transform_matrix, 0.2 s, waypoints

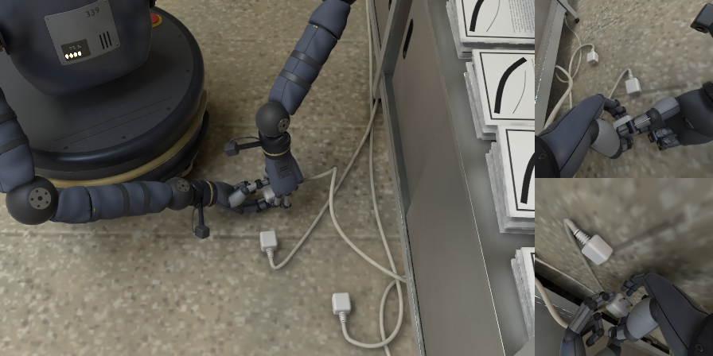R 382 267 70, 18 97 17, -3 18 -98, 69, tips 15 4 125, 24 89 126, 6 87 126, -10 41 63, -22 40 57. L 386 273 76, -36 2 -93, -93 1 36, 32, tips 13 -27 124, 24 -74 125, 6 -75 126, -10 -43 56, -22 -42 51. Camera 1080 -137 1273, -50 29 -82, 48 88 2
right matrix: 0.984 -0.026 0.176 0.382 -0.169 0.176 0.970 0.267 -0.056 -0.984 0.168 0.070; gripper: 0.069; thumb: 0.015 0.004 0.125; index: 0.024 0.089 0.126; middle: 0.006 0.087 0.126; ring: -0.010 0.041 0.063; little: -0.022 0.040 0.057
left matrix: -0.017 -0.933 -0.360 0.386 -1.000 0.011 0.017 0.273 -0.012 0.360 -0.933 0.076; gripper: 0.032; thumb: 0.013 -0.027 0.124; index: 0.024 -0.074 0.125; middle: 0.006 -0.075 0.126; ring: -0.010 -0.043 0.056; little: -0.022 -0.042 0.051

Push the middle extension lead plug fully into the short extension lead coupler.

right matrix: 0.983 -0.024 0.180 0.382 -0.174 0.160 0.972 0.266 -0.053 -0.987 0.153 0.070; gripper: 0.070; thumb: 0.015 0.005 0.125; middle: 0.006 0.090 0.126; ring: -0.010 0.041 0.065; little: -0.021 0.039 0.057
left matrix: -0.015 -0.934 -0.356 0.386 -1.000 0.009 0.019 0.273 -0.014 0.356 -0.934 0.077; gripper: 0.018; thumb: 0.020 -0.060 0.110; index: 0.022 -0.053 0.120; middle: 0.006 -0.054 0.118
